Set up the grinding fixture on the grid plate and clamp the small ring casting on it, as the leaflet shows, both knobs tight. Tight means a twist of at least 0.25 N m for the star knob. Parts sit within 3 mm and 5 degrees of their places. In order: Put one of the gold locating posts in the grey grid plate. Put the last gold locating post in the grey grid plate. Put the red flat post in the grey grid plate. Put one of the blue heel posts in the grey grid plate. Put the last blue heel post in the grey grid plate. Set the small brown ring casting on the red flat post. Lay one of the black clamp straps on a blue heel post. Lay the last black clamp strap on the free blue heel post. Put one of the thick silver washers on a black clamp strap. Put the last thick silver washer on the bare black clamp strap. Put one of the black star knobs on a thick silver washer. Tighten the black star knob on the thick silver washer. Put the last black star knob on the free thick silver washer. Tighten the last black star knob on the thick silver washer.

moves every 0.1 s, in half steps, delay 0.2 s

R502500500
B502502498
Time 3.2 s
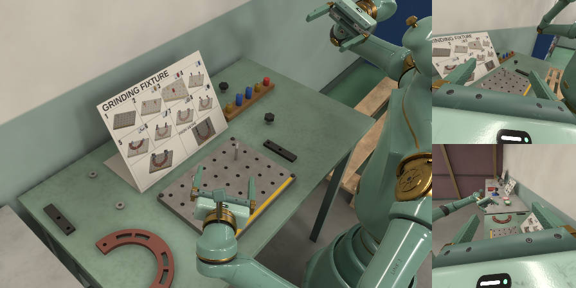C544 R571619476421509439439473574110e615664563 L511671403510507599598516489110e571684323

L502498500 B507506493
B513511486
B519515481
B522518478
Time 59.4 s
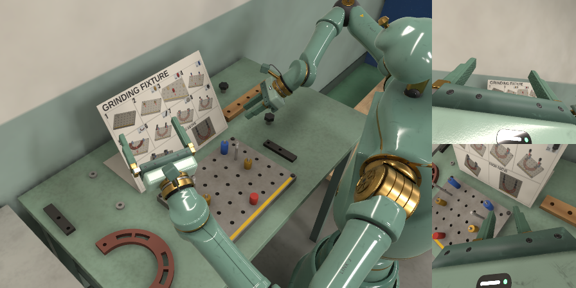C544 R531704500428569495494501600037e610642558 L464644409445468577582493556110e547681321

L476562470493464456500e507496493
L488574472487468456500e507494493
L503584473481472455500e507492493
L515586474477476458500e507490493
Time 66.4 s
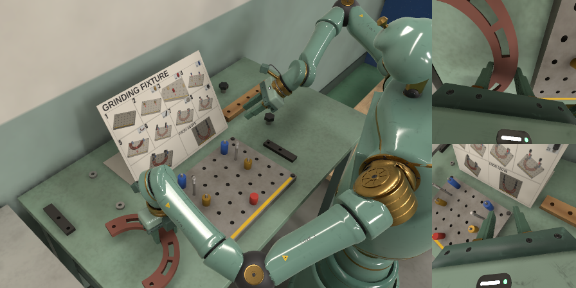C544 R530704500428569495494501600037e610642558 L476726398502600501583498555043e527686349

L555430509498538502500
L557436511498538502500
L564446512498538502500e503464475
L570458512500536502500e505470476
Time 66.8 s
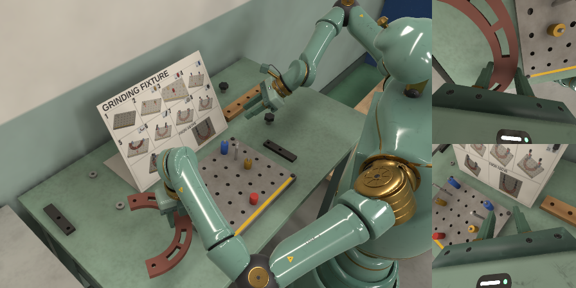C544 R530704500428569495494501600037e610642558 L487712400502600500595498530043e526678343

L575474517501536504500e506482480
L576486523501536504500e502492491
L574490534500538502500e495498507
L568492545500538502500e488496519
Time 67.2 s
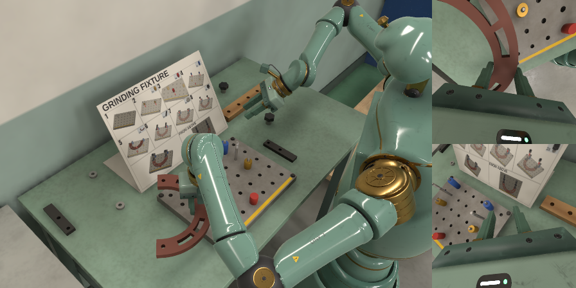C544 R530705500428569495494501600037e610642558 L502706403501600500600499504043e527675340

L564498554500538502500e480492531
L561504557500536502500e478502541
L557512558501536504500e481520547
L556520556503536504500e488532549
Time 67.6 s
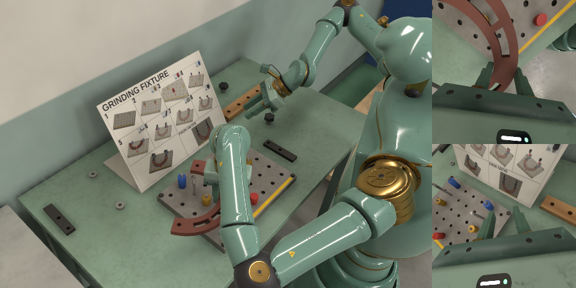C544 R530705500428569495494501600037e610642558 L516707413502600499597497475043e524675347

R502498500 L556528554503538504500e490536553
L551530551503536504500e494538552
L546528546502530502500e497536547
L538520537502524502500e502530540
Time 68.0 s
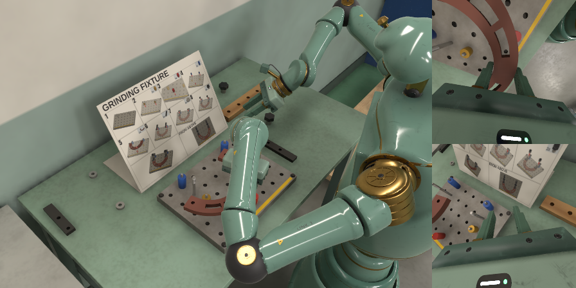C544 R530705500428569495494501600037e610642558 L527714425502600499586498450043e522683358

L528512527503518504500e502522528
L520504518503514504500e500514518
L510498510e500506508
hold
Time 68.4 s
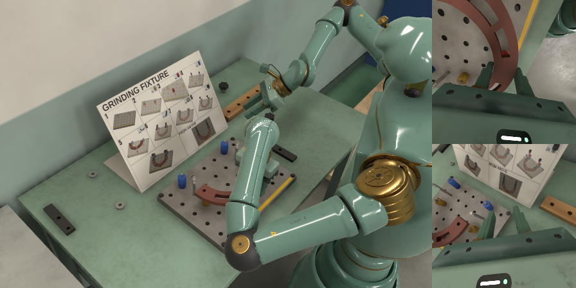C544 R530704500428569495494501600037e610642558 L534720432502600499577498436043e522688366

hold
L502492500503500504500
L500494502505500505500
L500506502506500507500
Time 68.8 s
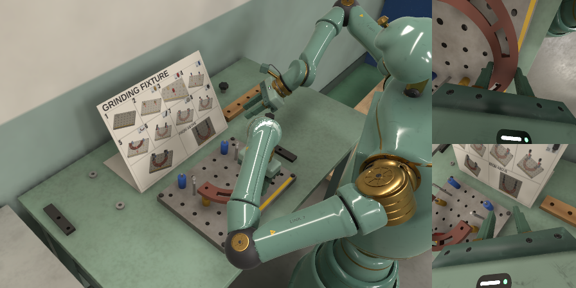C544 R530704500428569495494501600037e610642558 L535720433502600499575498434043e522689366

L500518500506498509500
L502514500
L500502500503500505500
L500500500
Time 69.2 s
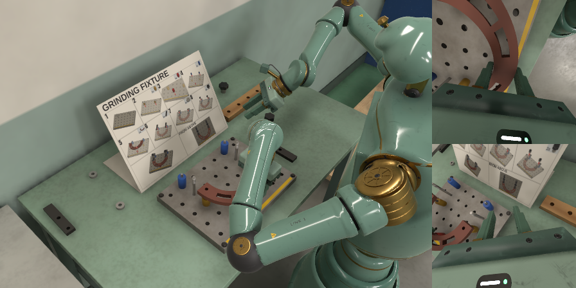C544 R530705500428569495494501600037e610642558 L535724433498600501576502435043e525693365

L502504500
L502508500
L500506500
L500500500
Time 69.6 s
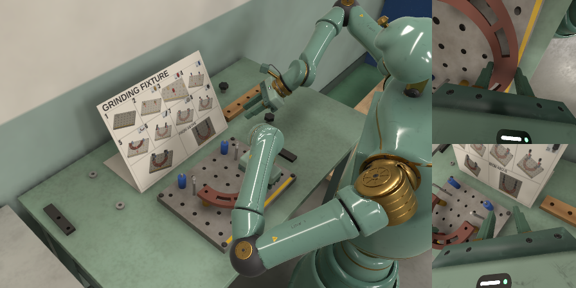C544 R530704500428569495494501600037e610642558 L535726433498600501576502435043e526696365

hold
hold
L502500500500500500514
L502500500500500500512
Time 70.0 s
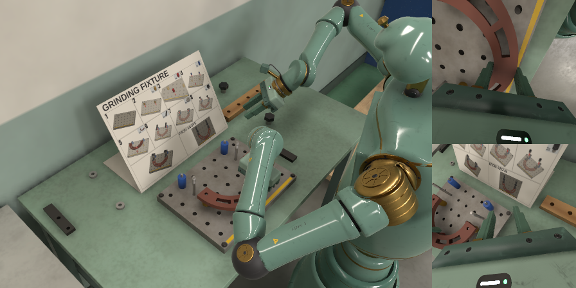C544 R530704500428569495494501600037e610642558 L535728433498600501576502435043e527696365

hold
hold
L500500500
hold
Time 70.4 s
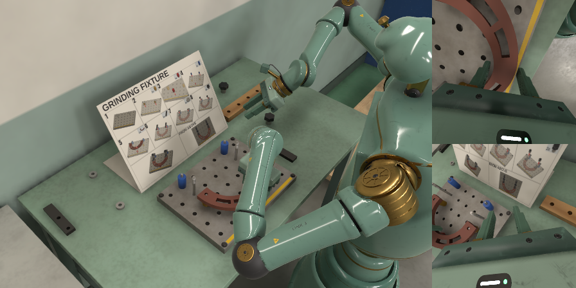C544 R530704500428569495494501600037e610642558 L535728433498600501576502435055e527696365

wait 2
L502468500
L502440500
L500442500
L502454500500500500500
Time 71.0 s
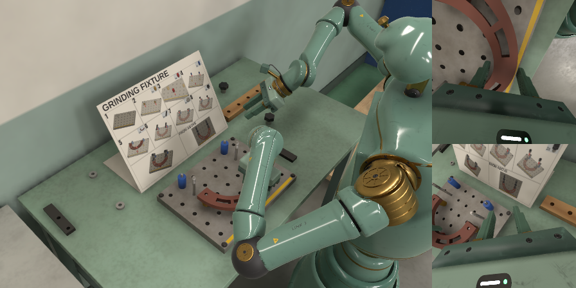C544 R530704500428569495494501600037e610642558 L535724433498600501576502435055e523691365

L502454500
L500448500
L500466500
L502492498
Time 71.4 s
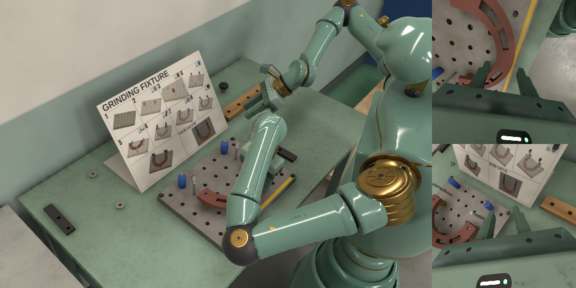C544 R530704500428569495494501600037e610642558 L535713433497600501576503435055e519680366

hold
hold
hold
hold
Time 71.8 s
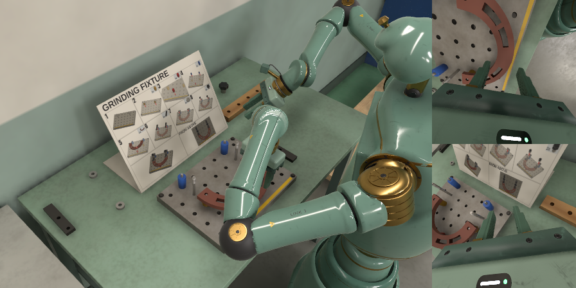C544 R530704500428569495494501600037e610642558 L535710433498600501576502435055e519679366

B500504494
L500500500 B499511484
B498518473
B498525462
B498531451
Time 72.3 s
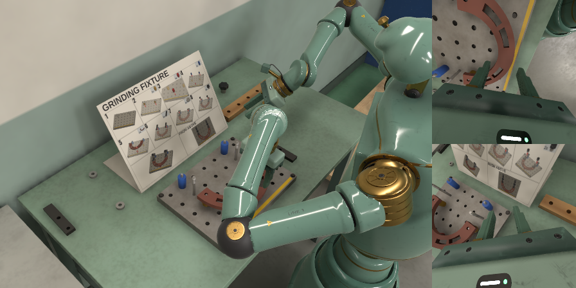C544 R532705501428569497497501600037e614642555 L534711433498600501574502433055e515680368

B498537442
B498543435
B498547429
B498549424
